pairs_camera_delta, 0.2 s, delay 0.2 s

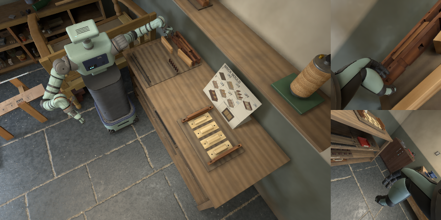R -598 73 1392, 0 50 87, 76 57 -33, 32, tips 13 17 104, 18 62 105, 3 62 105. L 44 -716 1875, 0 50 87, -88 41 -23, 32, tips 13 -17 105, 18 -62 105, 4 -62 106. Base. Camera 1388, 0 -50 -87

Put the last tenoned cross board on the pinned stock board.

R: position x=+1 y=+0 z=+0 grip=-1 thumb thumb_x=+0 thumb_y=+0 thumb_z=+0 index index_x=+1 index_y=+1 index_z=+0 | L: position x=+35 y=-42 z=+38 rotation rx=+0.4 ry=+0.2 rz=-0.2 grip=+1 thumb thumb_x=+0 thumb_y=+0 thumb_z=+0 index index_x=+0 index_y=+0 index_z=+0 middle middle_x=+0 middle_y=+0 middle_z=+0 | base forward=+0 left=+0 turn_left=+0.0
